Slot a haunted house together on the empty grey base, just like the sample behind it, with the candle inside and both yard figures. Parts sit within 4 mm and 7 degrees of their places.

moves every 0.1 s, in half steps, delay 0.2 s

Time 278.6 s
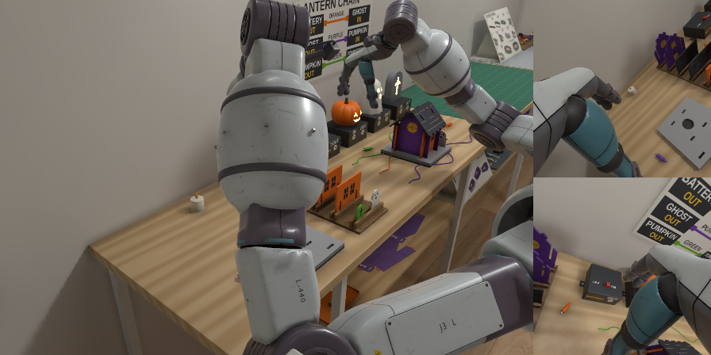C528 R564605566500600499450501587119t521486652i530630654m506630655e664624554 L494586438500600500549500413119t521514652i530370654m506370654e509614337

hold
R500496500 L500496500
R500486500e499488497 L501488498e500488500
R501472498e500476496 L501476498e501478498
R502462496e499466493 L501464498e502464496
R501456498e495462491 L501456498e502454495
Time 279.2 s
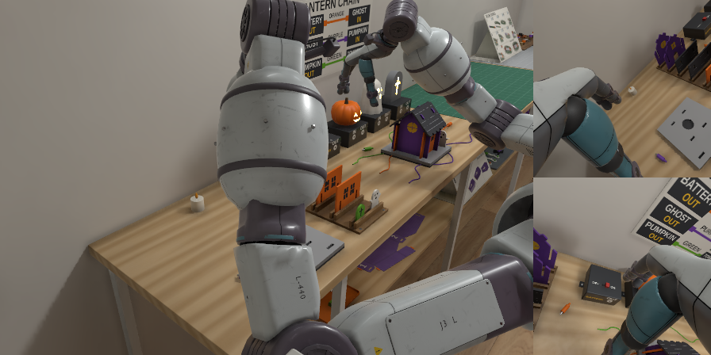C528 R564603566500600499450501587119t521486652i530630654m506630655e664623554 L494584438500600500549500413119t521514652i530370654m506370654e509612337

R500452500502500501500e493462490 L501452498502500501500e503450493
R500458500e497466492 L500458500e503456493
R500462500e499466493 L500462500e502458495
R500462500e497464492 L500462500e502458495
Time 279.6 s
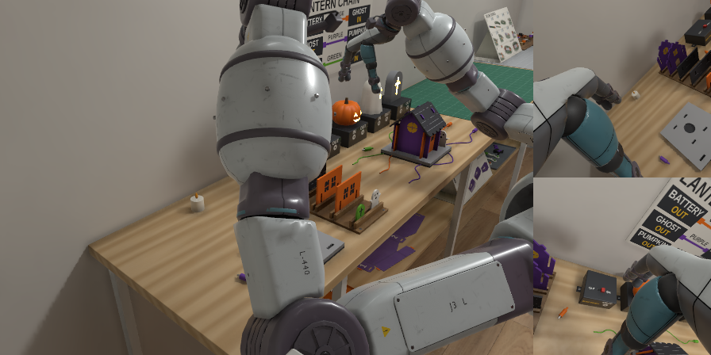C528 R564593566499600500450500587119t521486652i530630654m506630655e663615552 L494574437499600501549501413119t521514652i530370654m506370654e509603336

R500458500e497462492 L502458501e502454495
R500460500e499464493 L502462501e502456495
R500460500e497464492 L500460500e502456495
R500462500e499464493 L498462499e502458495
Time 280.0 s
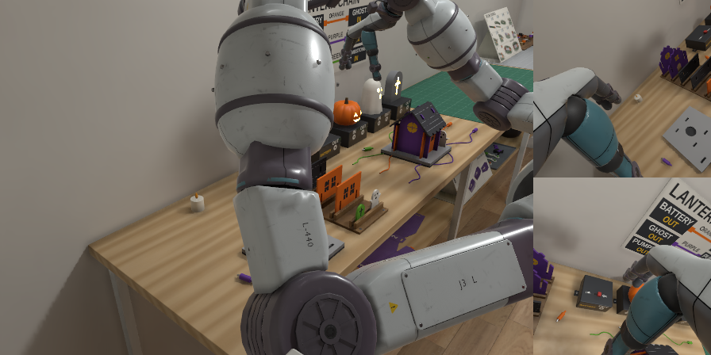C528 R564583566499600500451500587119t521486652i530630654m506630655e662605550 L494564437499600501549501413119t521514652i530370654m506370654e510590334

R500460500e497462492 L500458500e502456495
R500460500e497464492 L500460500e502454495
R500460500e497464492 L501458498e503456493
R500462500e497466492 L500464500e503458493
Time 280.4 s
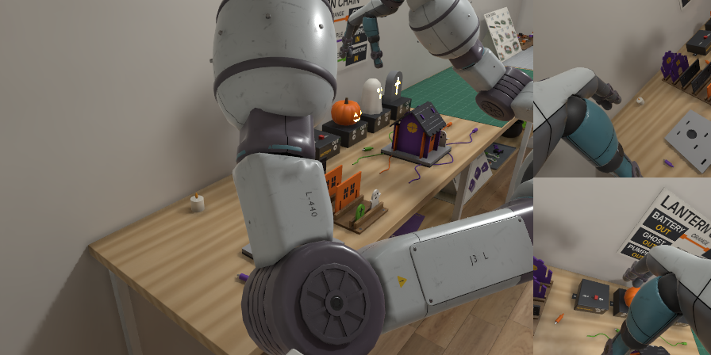C528 R564574566499600500450500587119t521486652i530630654m506630655e662596548 L494555437499600501549501413119t521514652i530370654m506370654e511580333

R500460500e496466489 L500462500e505456494
R500460500e496466489 L500460500e505454494
R500460500e496466489 L500460500e505454494
R500466500e495472487 L500466500e506458492
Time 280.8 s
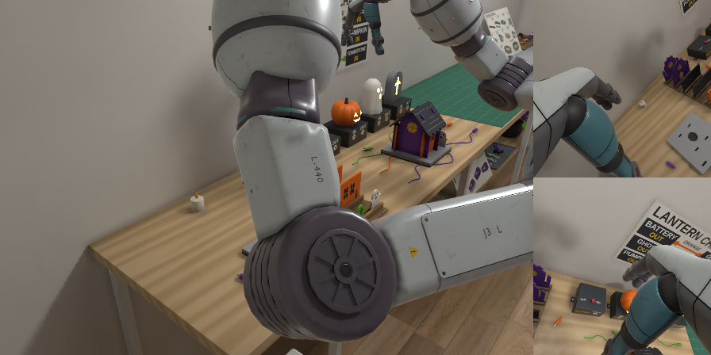C528 R564566566499600500450500587119t521486652i530630654m506630655e661591547 L494548437499600501549501413119t521514652i530370654m506370654e512573332

R500466500e496472485 L500464500e507456490
R498472499e498474484 L499468502e504458491
R499484502e500482485 L498482504e502470495
R499500502498500499500e500496491 L498496504498500499500e502484496
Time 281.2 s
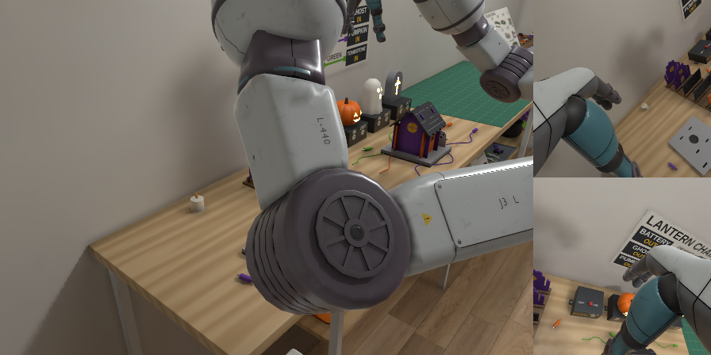C528 R564558566499600500450500587119t521486652i530630654m506630655e660584544 L494540437499600501549501413119t521514652i530370654m506370654e513562330

R498508504e497504497 L498502504
hold
hold
hold
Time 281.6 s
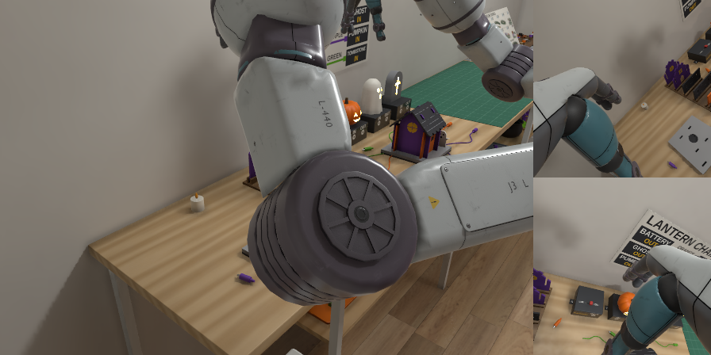C528 R564558567499600499450501587119t521486652i530630654m506630655e660582542 L494539438500600500549500413119t521514652i530370654m506370654e514558329

hold
B499500503
B498498512
B497496524
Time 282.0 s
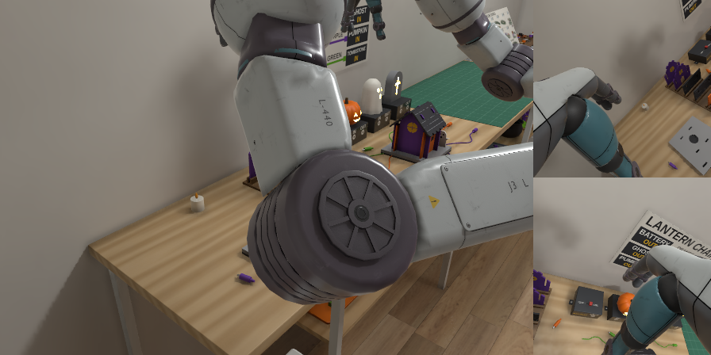C528 R564558566499600499450501587119t521486652i530630654m506630655e659582542 L494539438500600500549500413119t521514652i530370654m506370654e514558329

B495495537
B494493548
B492491557
B491490564
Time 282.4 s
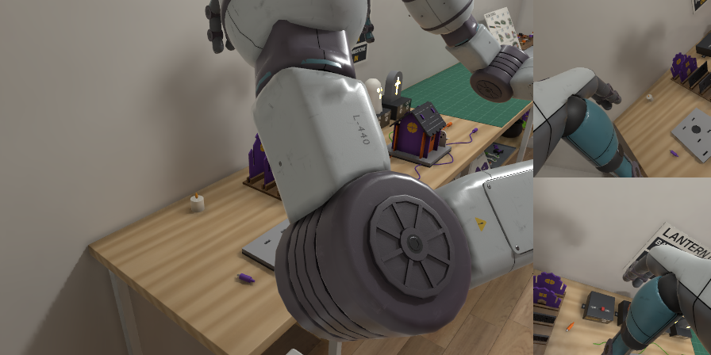C528 R552558556499600499443501582119t521486652i530630654m506630655e652582540 L493539422500600500556500417119t521514652i530370654m506370654e520558318

B491490569
B491489574
B490488576
B490488577
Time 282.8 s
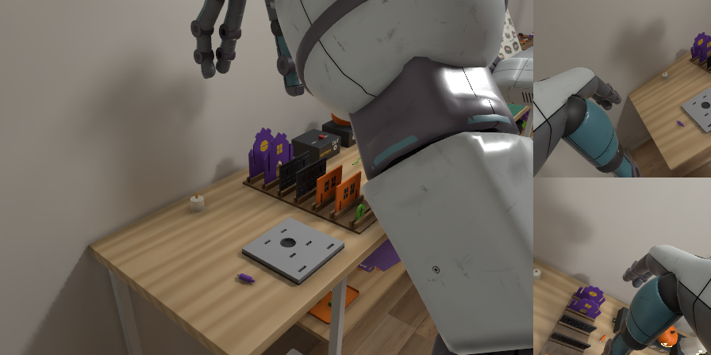C528 R525558523500600499426501567119t521486652i530630654m506630655e624582529 L498539379500600500574500432119t521514652i530370654m506370654e551558281

B490489575
B491490570
B492490564
B492491557
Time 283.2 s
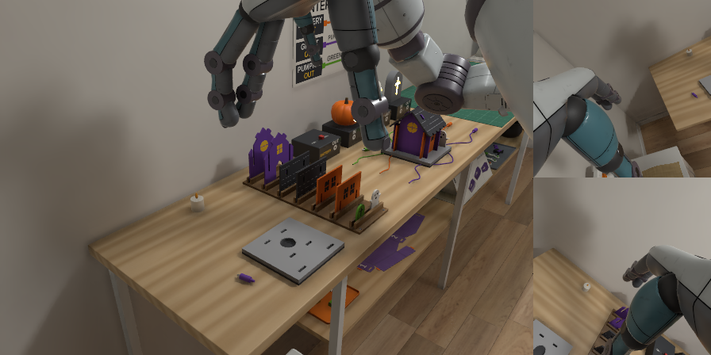C528 R508558489500600499414501551119t521486652i530630654m506630655e606582517 L511539343500600500586500449119t521514652i530370654m506370654e578558261

B493493548
B495495537
B497496526
R497502501 B498498514
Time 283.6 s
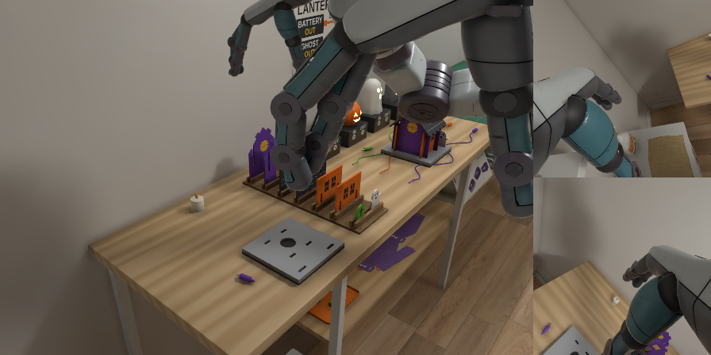C528 R500558458500600499406501535119t521486652i530630654m506630655e589582500 L528538314500600500593500464119t521514652i530370654m506370654e612558243

hold
hold
hold
hold
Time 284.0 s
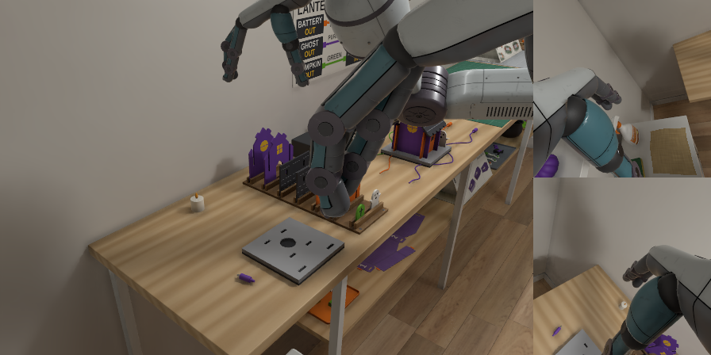C528 R499558453500600499406500533119t521486652i530630654m506630655e587582498 L530539311500600500594500467119t521514652i530370654m506370654e617558242

hold
R491514511500498500500t500501501i500499501m500498500e510500522
R480530526501496503500t500505501i500495501m500495500e518496543
R470546543500494504500t500508501i500492501m500492500e530492566
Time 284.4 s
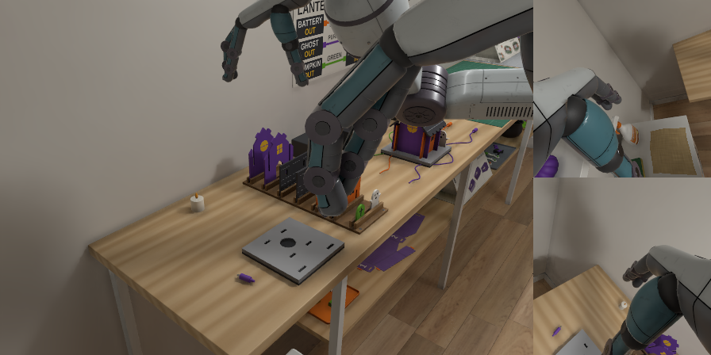C528 R499558453500600499405500533119t521486652i530630654m506630655e587582498 L530539311500600500594500467119t521514652i530370654m506370654e617558242

R462556551500492504500t500510501i500491500m500490500e535488573
R459564558500492504500t500511500i500495498m500489500e533506559
R456568559499492506500t500508500m500489500e528528541
R454572558499492506500i500497499m500490500
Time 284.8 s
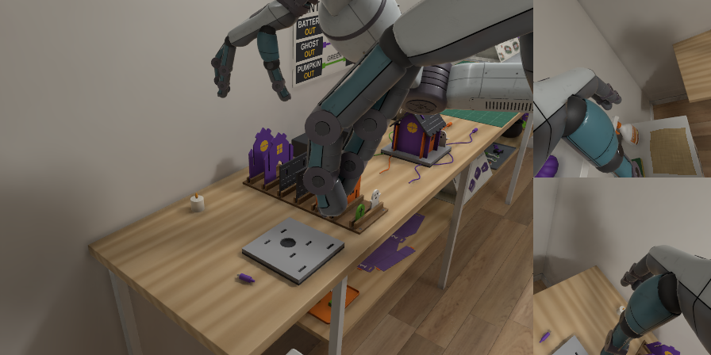C528 R490570464498600501404498527099t521498655i530616656m506618654e594580512 L530539311500600500594500467119t521514652i530370654m506370654e617558242

R452572559499492506500t500502499i500494500m500490500
R453572562499492506500t500506500i500491500m500495500
R453572562501490507500t500509500i500495500m500495500
R455572561501490507500t500504500i500495500
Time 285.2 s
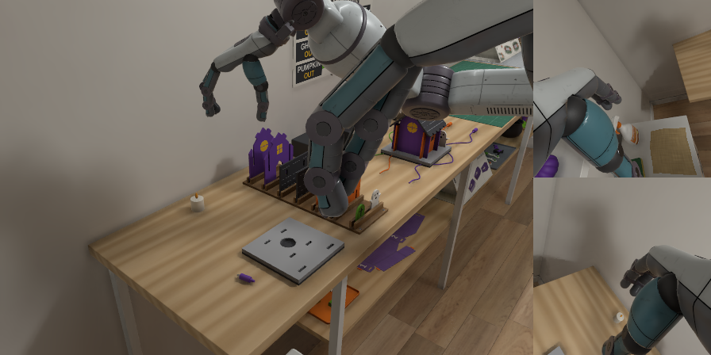C528 R481584475495600500403495522086t521503653i530611655m506607654e597586516 L530539311500600500594500467119t521514652i530370654m506370654e617558242

R455572561501492507500t500504500i500496500m500498500
R453572560501492507500t500501500i500498500
R453572560501490507500t501511500i500494500m500496500
R453572560501490507500t500501500i500499500m499500500
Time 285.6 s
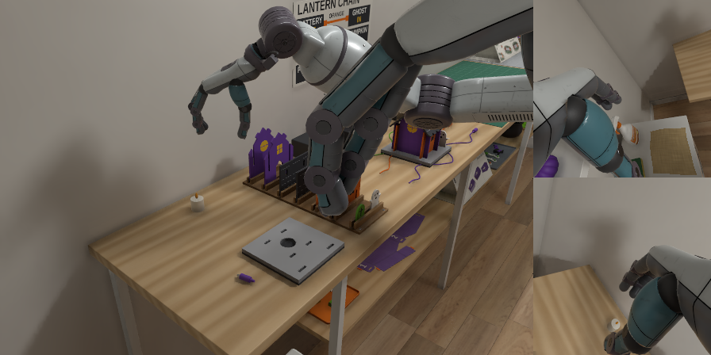C528 R471599488491600501402491515074t521510653i530604654m506603655e601593518 L530539311500600500594500467119t521514652i530370654m506370654e617558242

R453572560501492507500t500504500i500497500m500499500e504514500
R454574558501492507500t500497500i500502500m500502500
R455574557501492507500
R457576553501492507500t500498500
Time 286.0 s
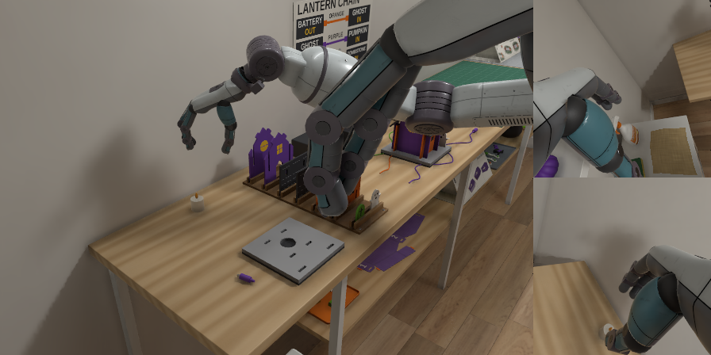C528 R460617503487599500401487507067t522515653i530601655m506602655e601598517 L530539311500600500594500467119t521514652i530370654m506370654e617558242

R461576548502494505500
R468574538
R474566528500498504500
R480558520
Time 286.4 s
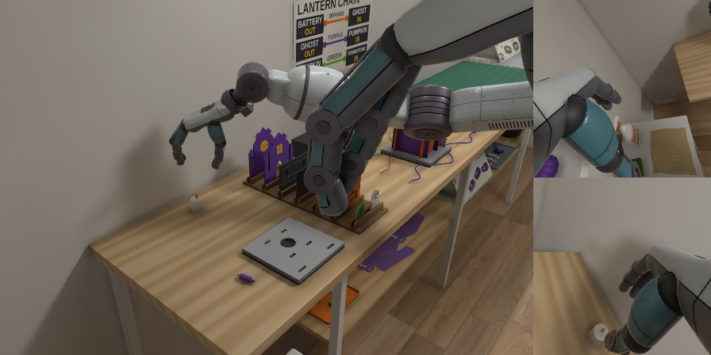C528 R451633513484599500401484503070t522513653i530603655m506603655e598599511 L530539311500600500594500467119t521514652i530370654m506370654e617558242

R486550516
R490538509
R493528506
R496514505502502501500
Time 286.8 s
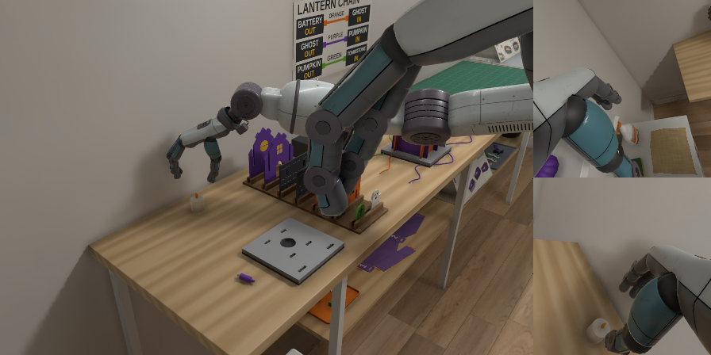C528 R448644516483599499402483502070t522513653i530603655m506603655e595599506 L530539311500600500594500467119t521514652i530370654m506370654e617558242

R499504502
hold
hold
R500516496t500502500i500498500m500498500
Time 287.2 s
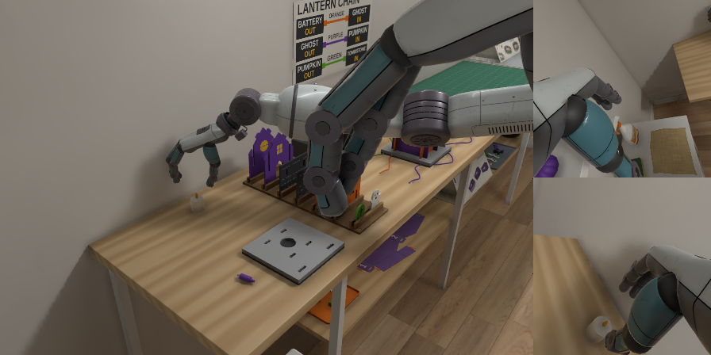C528 R447646516483598500402483503070t522513653i530603655m506603655e595600506 L530539311500600500594500467119t521514652i530370654m506370654e617558242

R501532492t500505500i500495500m500495500
R502546490i500495500m500495500
R501548492502498501500t500504500i500495500m500495500
R500546496t500504500i500495500m500495500
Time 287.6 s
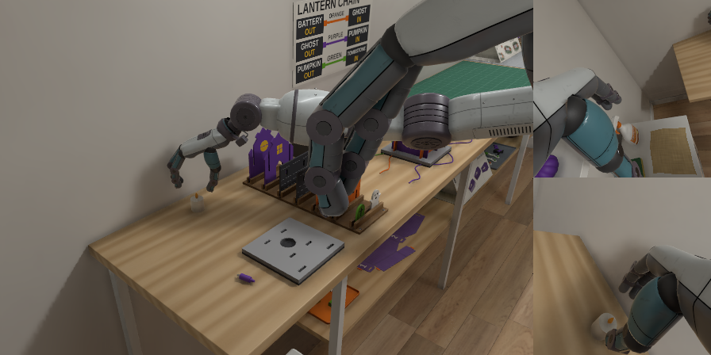C528 R447652515483598500402483503062t522517653i530599655m506599655e595603505 L530539311500600500594500467119t521514652i530370654m506370654e617558242

R501538498t500504500i500495500m500495500
R500528500t500504500i500495500m500495500
R502524501t500504500i500495500m500495500
Rt499504500i500495500m500495500
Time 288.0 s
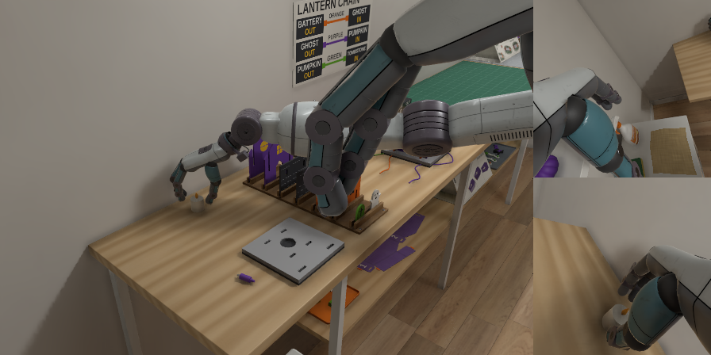C528 R448660514482598501402482502052t522521653i530593655m506593655e595605502 L530539311500600500594500467119t521514652i530370654m506370654e617558242

R500504500t499504500i500495500m500495500
Rt500505500i500495500m500495500
Rt500505500i500495500m500495500
Rt500505500i500495500m500495500
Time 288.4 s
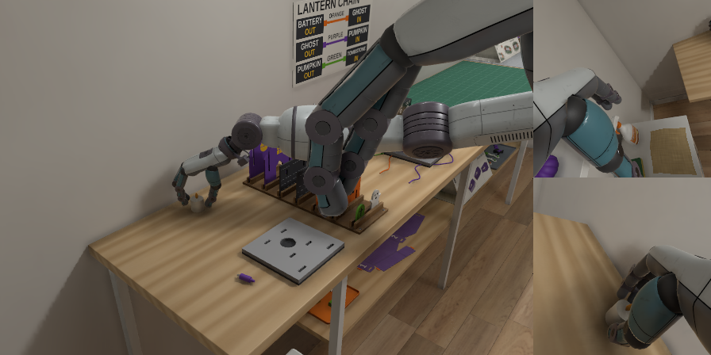C528 R448662514482598501402482502042t521525654i530587655m506587655e595606502 L530539311500600500594500467119t521514652i530370654m506370654e617558242

Rt500505500i500495500m500495500
Rt500505500i500495500m500495500
Rt500504499i500498499m500499499
Rt501511497i500495498m500497498
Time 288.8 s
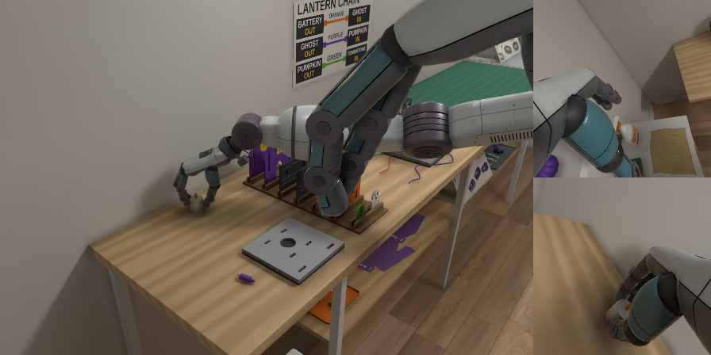C528 R448662514482598501402482502031t521530654i530581655m506581655e595606502 L530539311500600500594500467119t521514652i530370654m506370654e617558242

Rt501518495i500491497m500495498
Rt501519495i500489497m500494498
Rt501519495i500488497m501493498
R500496500
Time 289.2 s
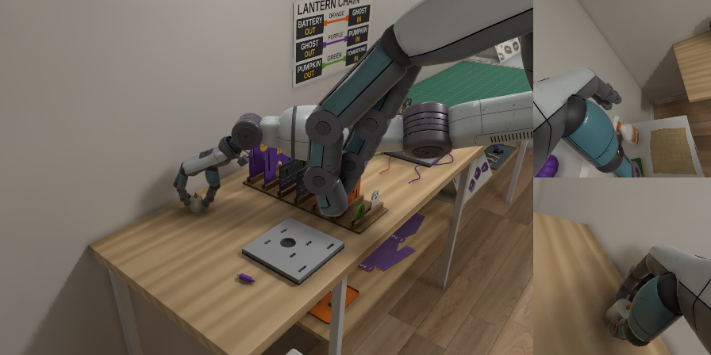C528 R448662514482598501402482502029t522532653i530581654m505582654e595606502 L530539311500600500594500467119t521514652i530370654m506370654e617558242

R500478500
R503458497500502500500m500493498e505490522
R519444487498506499500
R540446474499512497500
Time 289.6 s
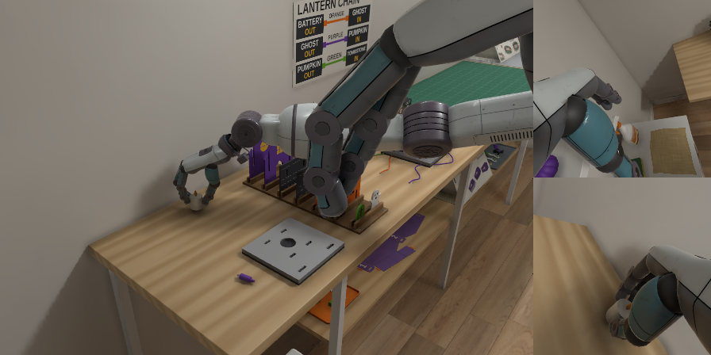C528 R448657514482598501402482502028t522532653i530580654m506581654e596605504 L530539311500600500594500467119t521514652i530370654m506370654e617558242

R561468457499520497500
R575486446498524499500
R582500440499526497500
R585502437499528497500
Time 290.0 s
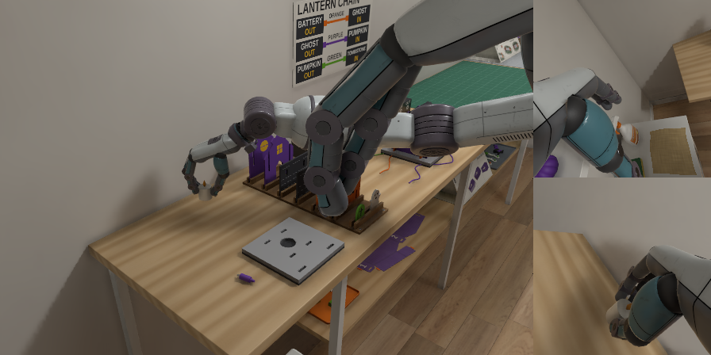C528 R460649506483599503403483516028t522532653i530580654m506581654e607614516 L530539311500600500594500467119t521514652i530370654m506370654e617558242

R586502435497528497500e539544515
R586504435498528495500e532538508
R585500437498528495500e525536498
R585502437498528495500e520536489
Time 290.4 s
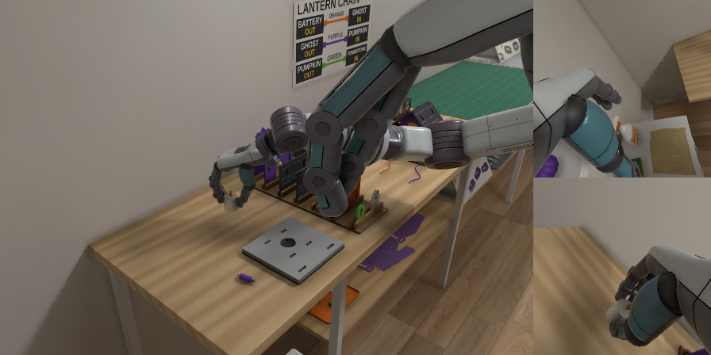C528 R476649494484599505407484534028t522532653i530580654m506581654e615623519 L530539311500600500594500467119t521514652i530370654m506370654e617558242

R584498439500528496500e514532484
R582498438500528496500e506528481
R574500441500526496500e503524479
R567504449501522494500
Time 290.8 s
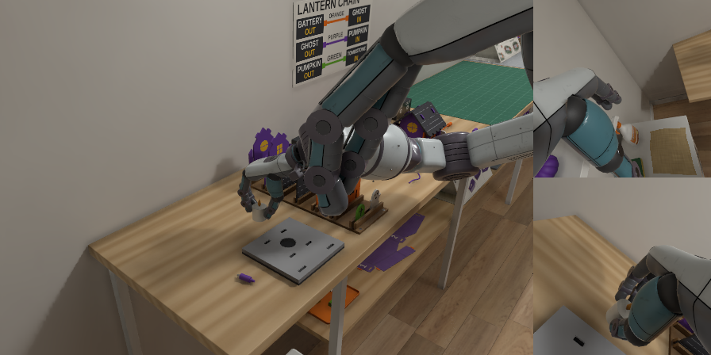C528 R495649481487599507416485553028t522532653i530580654m506581654e621631518 L530539311500600500594500467119t521514652i530370654m506370654e617558242

R549514463501518494500
R533528475500512496500
R516532488499506497500
R504530495
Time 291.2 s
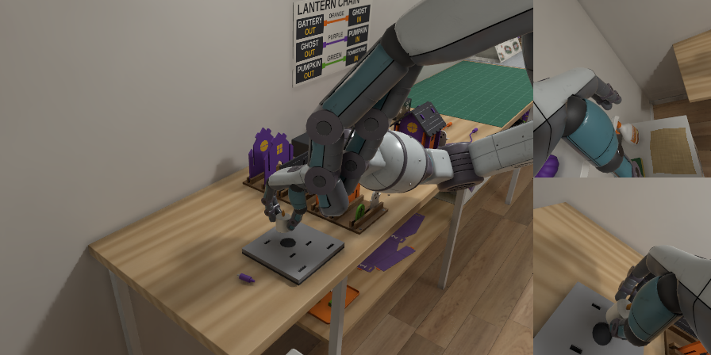C528 R509651471490599508425487565028t522532653i530580654m506581654e623638513 L530539311500600500594500467119t521514652i530370654m506370654e617558242

R500518500
R500506500501500498500
hold
hold
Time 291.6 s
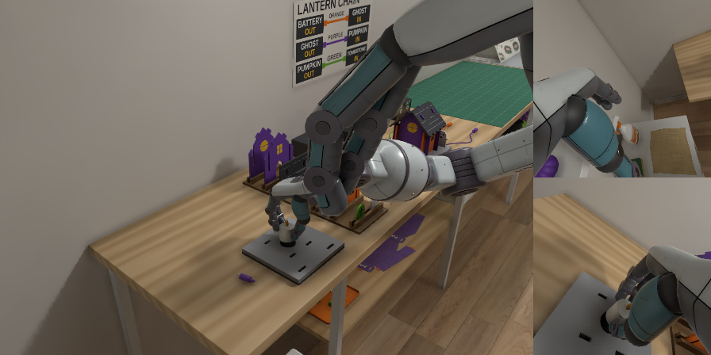C528 R510655471491599508426488566028t522532653i530580654m506581654e624640513 L530539311500600500594500467119t521514652i530370654m506370654e617558242

R501500498
R502500495497500497500
R502502490495500496500
R502502490497500497500
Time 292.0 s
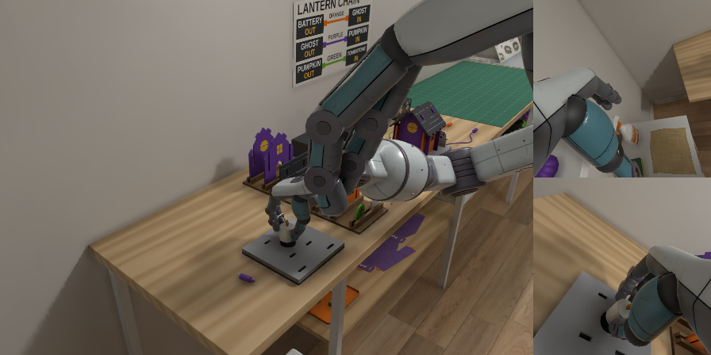C528 R510656470491599508426488566028t522532653i530580654m506581654e624640512 L530539311500600500594500467119t521514652i530370654m506370654e617558242

R502504495
R501508498498500499500
R500512500
R500512500
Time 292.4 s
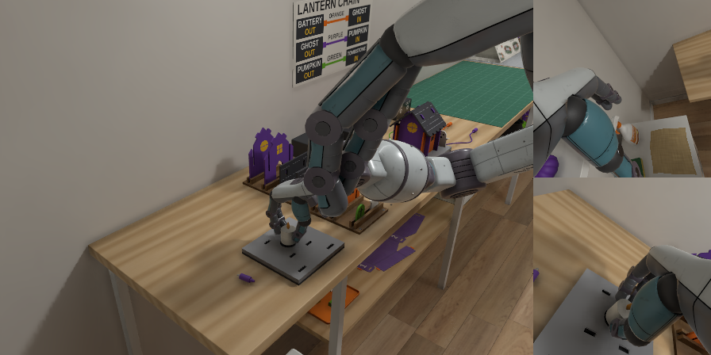C528 R511656469493600506426491566028t522532653i530580654m506581654e624641511 L530539311500600500594500467119t521514652i530370654m506370654e617558242

R500510500
R500500500
hold
hold
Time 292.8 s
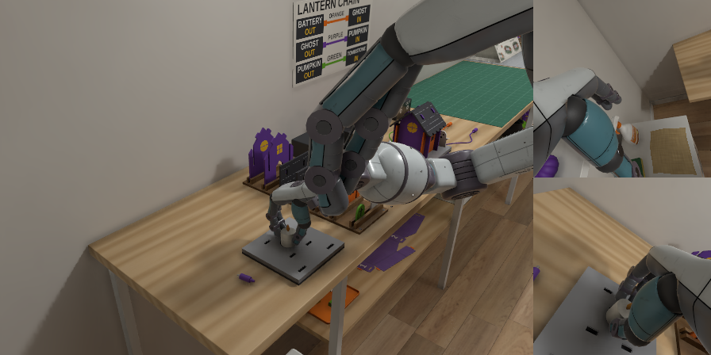C528 R511658469494600505426492566028t521532653i530580654m506581654e624641511 L531539311500600500594500467119t521514652i530370654m506370654e617558242

hold
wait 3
R500498500
R500492500
R500488500
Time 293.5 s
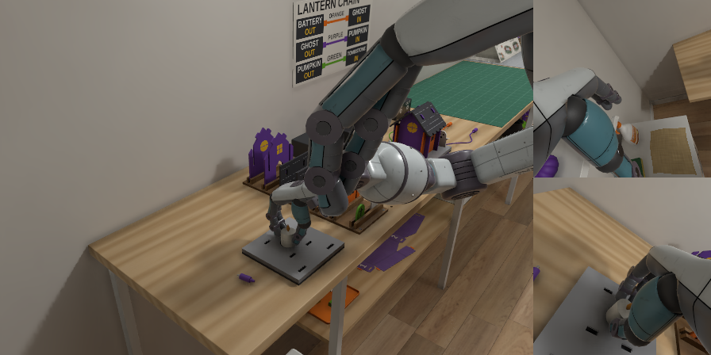C528 R510658469494600505426492566028t521532653i530580654m506581654e624641511 L530539311500600500594500467119t521514652i530370654m506370654e617558242

hold
R500502500
R498508499
R498512499
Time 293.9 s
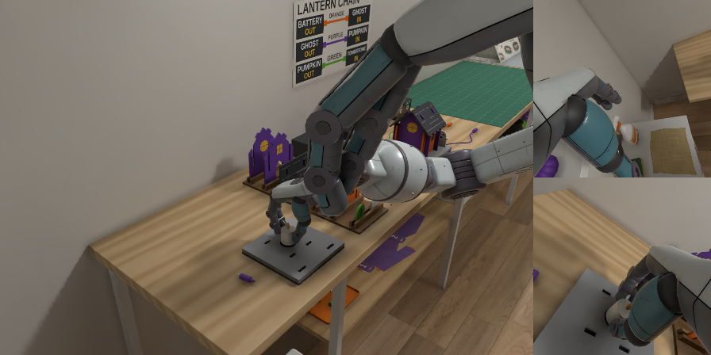C528 R511656469494600505426492566028t521532653i530580654m506581654e624641511 L530539311500600500594500467119t521514652i530370654m506370654e617558242

R500512500
R502512501
R500500500t502518496m501492497
hold
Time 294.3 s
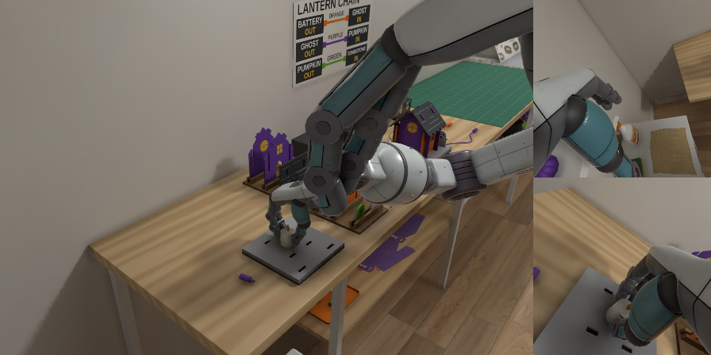C528 R510658469493600505426491566028t521533653i530580654m506581655e624642511 L530539311500600500594500467119t521514652i530370654m506370654e617558242

hold
hold
hold
hold
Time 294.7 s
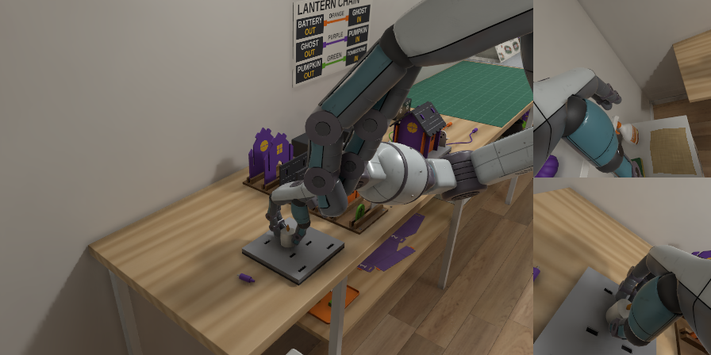C528 R510658469494600505426492566028t522532653i530580654m506581654e624642510 L530539311500600500594500467119t521514652i530370654m506370654e617558242

R500498500
R502494501
R502490501
R502488501
R500496500
